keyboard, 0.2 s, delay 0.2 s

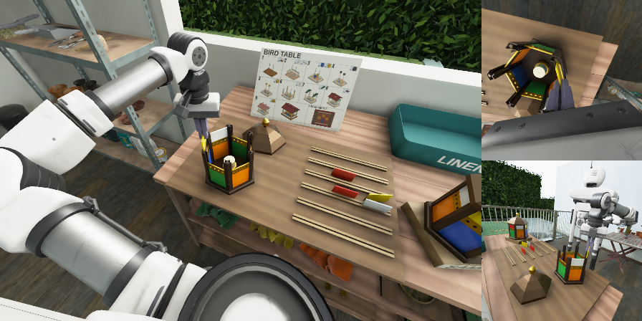R -111 376 435, 0 100 0, -100 0 -1, 2. Base. Camera 576, 0 75 66, 100 0 0

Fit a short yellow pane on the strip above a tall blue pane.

> f18 x2
